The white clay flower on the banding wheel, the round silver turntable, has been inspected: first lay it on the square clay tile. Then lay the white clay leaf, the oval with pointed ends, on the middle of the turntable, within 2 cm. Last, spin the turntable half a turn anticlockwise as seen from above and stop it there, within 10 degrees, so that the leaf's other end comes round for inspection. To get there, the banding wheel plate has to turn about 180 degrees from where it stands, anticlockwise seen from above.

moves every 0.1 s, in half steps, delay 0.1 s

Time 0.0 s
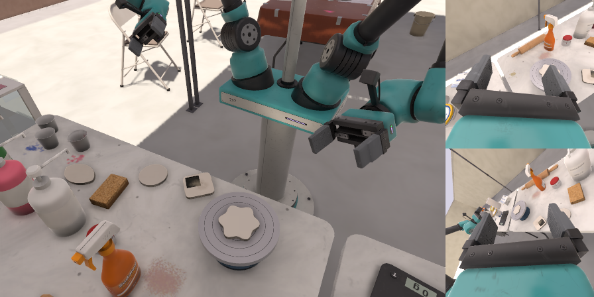C542 R442576454500518402421560511094 L549589346420518443453540579094

hold
L496502500502502499500
L491508500506502499500
L479518499513504498500
L467526500521508497500
L458534500529510495500
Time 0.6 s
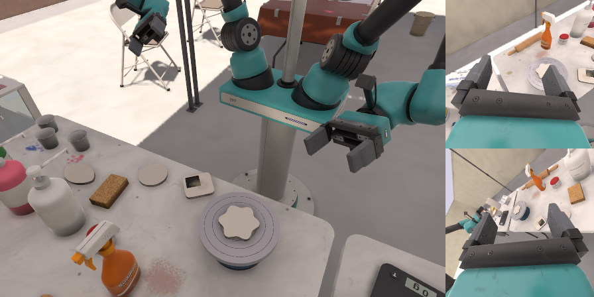C542 R442576454500518402421560511094 L544592346418525449457532584094

L456536501532508493500
L453540500535504490500
L453540500534502488500
L454542502533498486500
L454542502532492484500
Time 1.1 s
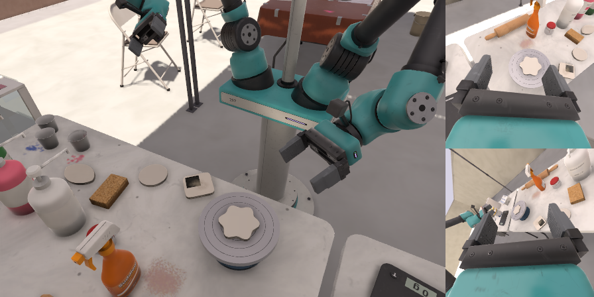C542 R442576454499518402421560511094 L532603346420546463462508592094

L454544502529488482500
L456544501527484483500
L457548498522478485500
L455552499518472487500
L453556500517468490500
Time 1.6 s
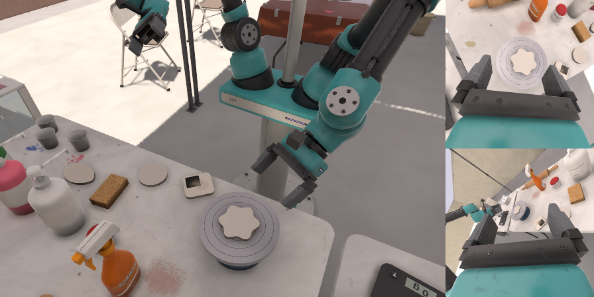C542 R442576454499518402421560511094 L520616346434566463446493584094

L455560499514466491500
L459564498510466493500
L463566498508470494500
L470556497505476496500
L480538496503484496500
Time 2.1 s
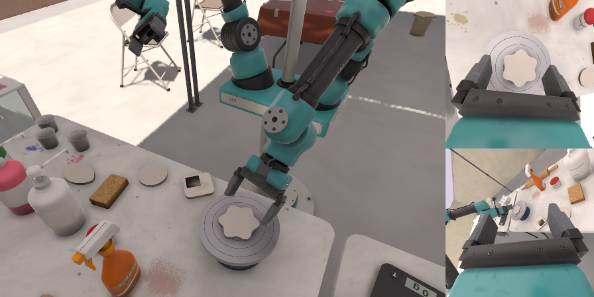C542 R442576454499518402421560512094 L509633345451573453424490564094

L492520497
hold
hold
L498500501
L494508501
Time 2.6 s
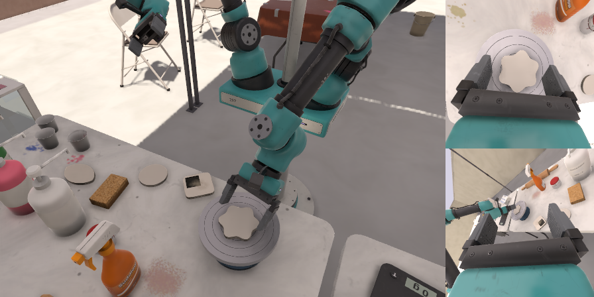C542 R442576454500518402421560511094 L508636345453574452422491562094

L491516500500502500500
L491524500
L491526500
L493524499
L497518499
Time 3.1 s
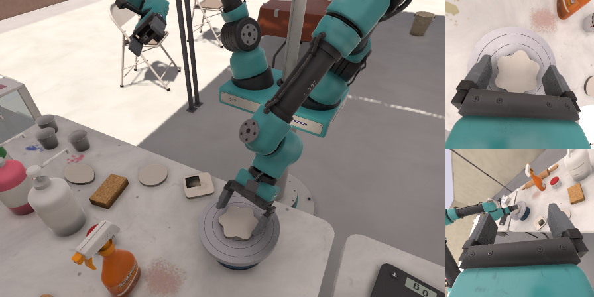C542 R442576454500518402421560511094 L506641345452574453423490563094

L495514503
L494510505499500498500
L494512505494500492500
L497512504489500485500
L498510501490500489500
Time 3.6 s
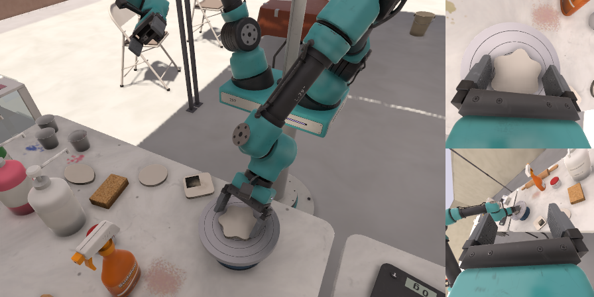C542 R442576454500518402421560511094 L504645346455574450422496563094

hold
hold
L500498500500500500488
hold
hold
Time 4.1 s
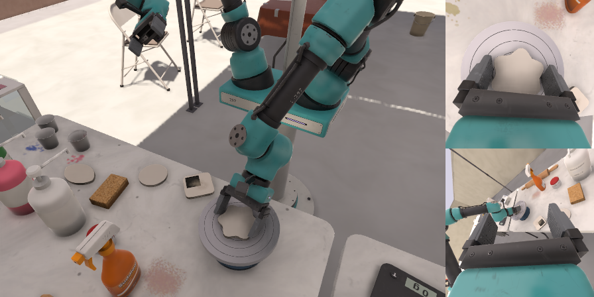C542 R442576454500518402421560511094 L504646346458574448422500563091

hold
hold
L500492500
L500484500
L497472504
L496466506
